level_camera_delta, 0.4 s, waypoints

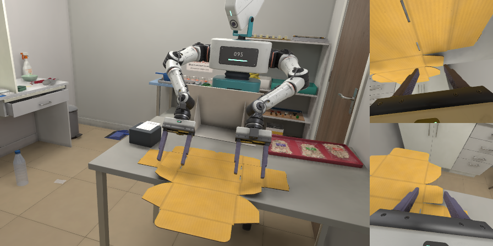R -24 471 906, -18 72 -67, -97 -1 24, 83. L 261 470 835, -15 74 -65, 97 -1 -24, 83. Base. Camera 531, 2 33 94, 100 -6 0

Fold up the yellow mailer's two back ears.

R496536502498500492500 L506536498502501508500 B500500500
